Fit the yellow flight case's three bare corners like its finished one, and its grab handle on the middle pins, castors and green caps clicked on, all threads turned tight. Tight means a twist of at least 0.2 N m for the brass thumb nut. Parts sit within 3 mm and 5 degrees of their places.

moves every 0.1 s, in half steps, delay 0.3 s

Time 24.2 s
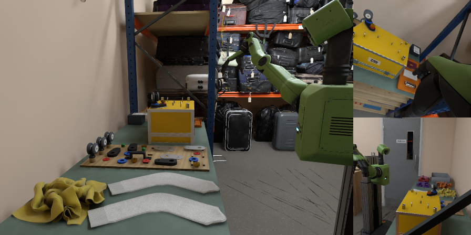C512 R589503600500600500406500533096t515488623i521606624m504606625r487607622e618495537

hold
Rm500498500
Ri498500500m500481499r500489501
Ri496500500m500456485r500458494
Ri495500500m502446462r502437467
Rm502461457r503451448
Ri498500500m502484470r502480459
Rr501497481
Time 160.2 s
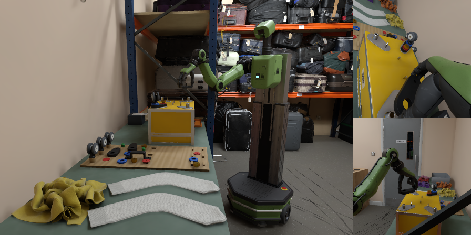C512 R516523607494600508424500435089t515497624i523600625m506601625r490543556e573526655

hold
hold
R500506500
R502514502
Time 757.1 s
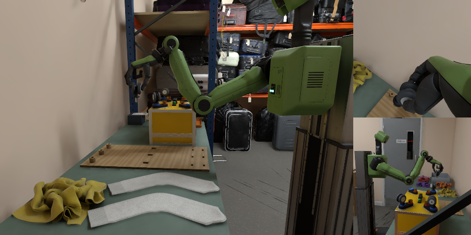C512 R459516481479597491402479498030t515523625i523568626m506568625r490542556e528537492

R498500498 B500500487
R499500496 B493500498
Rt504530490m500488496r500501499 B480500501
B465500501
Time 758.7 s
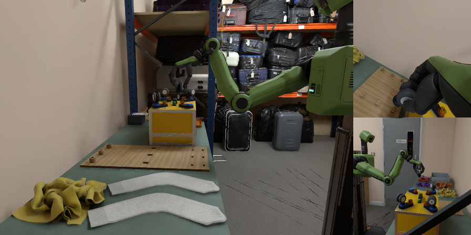C512 R502515502478597494403478512030t515523624i524568626m506569625r490543555e573537502

B500500444
B500500457
B500500474
R500498498
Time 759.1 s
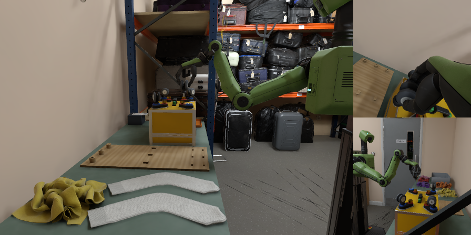C512 R512515527477597497406479527030t515523624i524568626m506569625r490543555e581537516

R499500496
hold
hold
R502498502
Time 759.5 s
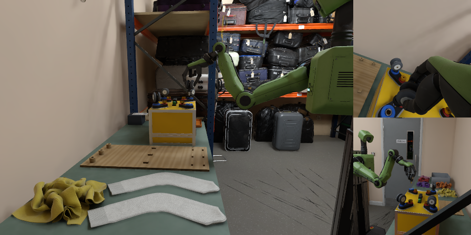C512 R518516540477597499409479536030t515523624i524568626m506569625r490543555e586537523

hold
hold
hold
R500506502
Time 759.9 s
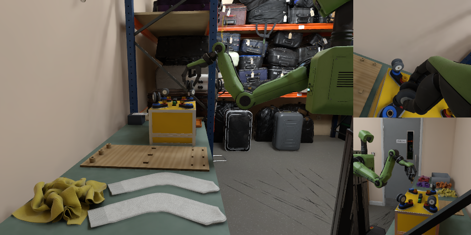C512 R518516539477597499409479535030t515523624i524568626m506569625r490543555e586537523

R502514502
R501516504
R501514504500502500500
R500508502
R500504500
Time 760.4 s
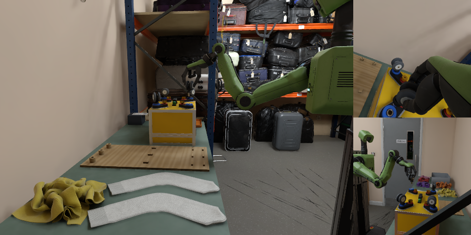C512 R518517540477597499409479535030t515523624i524568626m506569625r490543555e587538523

hold
hold
hold
R500504498
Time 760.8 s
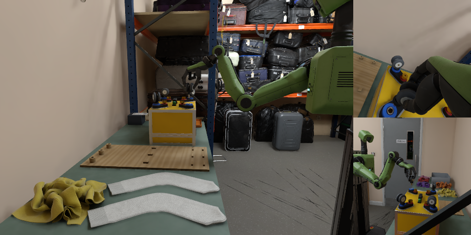C512 R518519540477597499409479536030t515523624i524568626m506569625r490543555e588540523

R500510498
R500520500
R500526500502498500500
R500526500
R500522498
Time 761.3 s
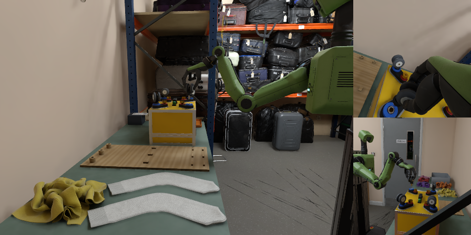C512 R518521540477597499409479536030t515523624i524568626m506569625r490543555e588541523

R500514498
R500508498
hold
hold
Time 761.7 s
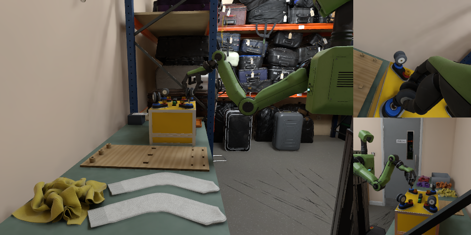C512 R518526540477597500409479535030t515523624i524568626m506569625r490543555e590545522

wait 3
R500506500
R500514500
R502518500
R502516500
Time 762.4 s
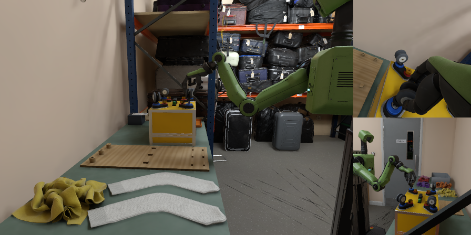C512 R518527540477597500409479535030t515523624i524568626m506569625r490543555e591545522

R500510500
hold
hold
hold
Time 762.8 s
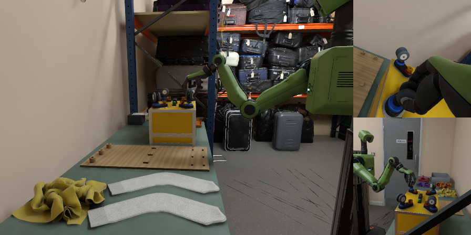C512 R518531540477597500409479535030t515523624i524568626m506569625r490543555e592548521

hold
R500502500t505541482i497478492m499482493r500500501
R500506500t506547477i497475490m499479491
R498512500t507549476i497473490m499477490
R498520500
R496528499
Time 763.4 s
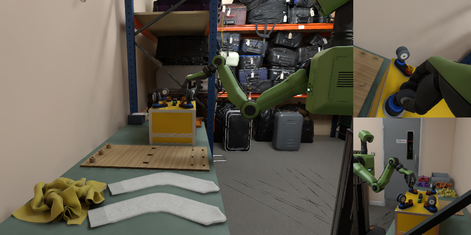C512 R518531540477597500409479535029t515524624i523568626m506568625r490543556e593548521

R496534501
R494538501t506548475m499476489r500500499
R494538501
hold
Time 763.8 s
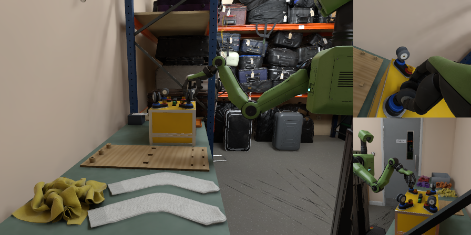C512 R518532540476597500409477535029t515525624i523569626m506569625r490543556e593549521

hold
hold
hold
hold
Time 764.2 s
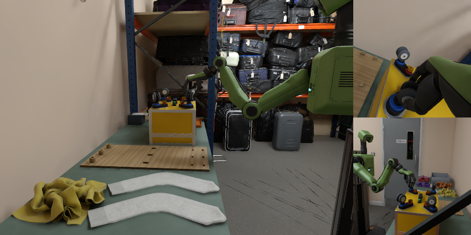C512 R518532540475597501409476535029t514525624i523569626m503569625r490543555e594550521

R493532503
R493524503
R496512501
R498500502
R500496502
R500492500
hold
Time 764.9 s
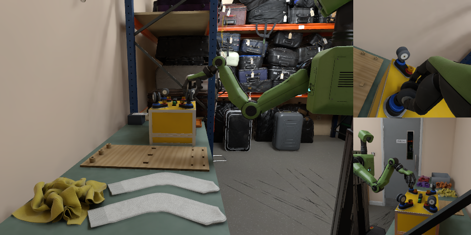C512 R518531540476597500409478535029t514525624i523569626m503569625r490543555e593549521

hold
hold
hold
hold
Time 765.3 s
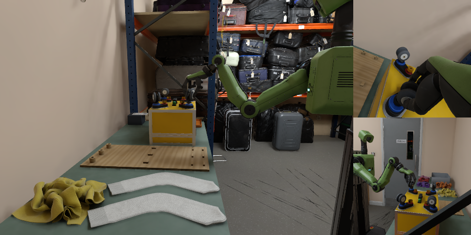C512 R518530540477597500409479535029t515525624i523569626m503568625r490543555e592548521

hold
hold
R500500502
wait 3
R500502500
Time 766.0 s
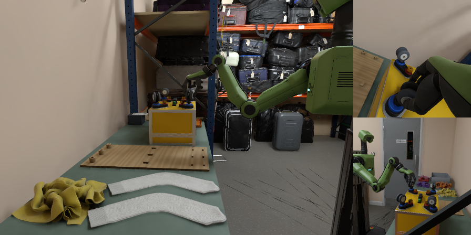C512 R518530540477597500409479535029t515524624i523569626m503568625r490543555e592548521

R500506500
R500512502
R498516502
R498522502
R498530502
R495538503
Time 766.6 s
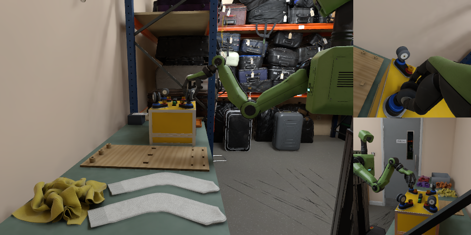C512 R518531540477597500409479535029t515525624i523569626m503568625r490543555e593548521

R493544503
R493546503
R492546503
R491546505
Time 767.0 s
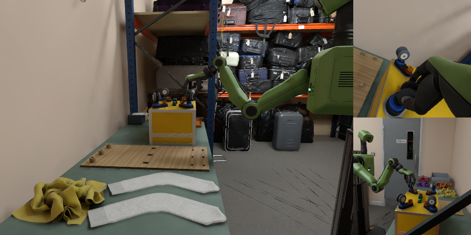C512 R518532540475597501409476535029t515525624i523569626m503568625r490543555e594550521

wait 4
R492540503
R493532503
R493518503
R495502503
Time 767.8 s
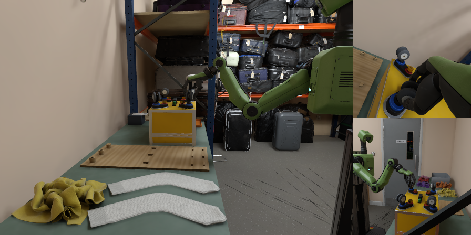C512 R518532540475597501409476535029t515525624i523569626m503569625r490543555e594550521

R498496502
R500492502
hold
hold
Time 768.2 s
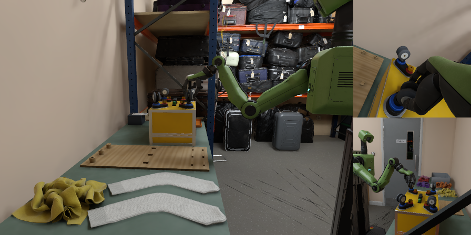C512 R518532540478597500409479535029t515525624i523569626m503568625r490543555e593549521

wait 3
Rt503527491i499486496m502488495
Rt499500500i500499500m500499500
Rt500499500i500502500m499501500
Rt500499500i500503500m499503500
Rt500499499i500504500m499504500
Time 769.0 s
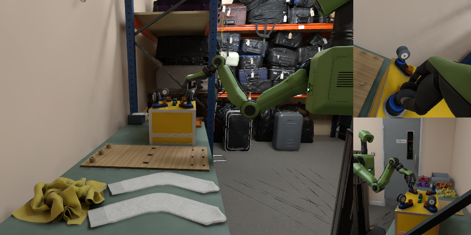C512 R518531540478597500409479535030t515523624i523569626m504568625r490543555e592548521

Rt500493499i500507500m500508500r500499503
Rt500489500i500511500m502512500r500499505
Rt500492500i501507499m503508500r500499505
Rt500497500r500499505
